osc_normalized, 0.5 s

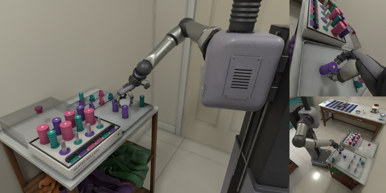R 446 -203 74, -1 0 -100, 92 38 -1, 37, tips 12 15 104, 20 64 105, 5 64 105, -8 34 55. Base. Camera 200 563 521, 17 -88 -45, -98 -19 1

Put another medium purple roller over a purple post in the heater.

[-0.001, -0.003, -0.022, 0.000, 0.000, 0.000, 0.64, 0.007, 0.029, -0.005, -0.005, -0.017, -0.005, 0.000, -0.013, -0.006, 0.000, 0.000, 0.000, 0.000, 0.000, 0.000]
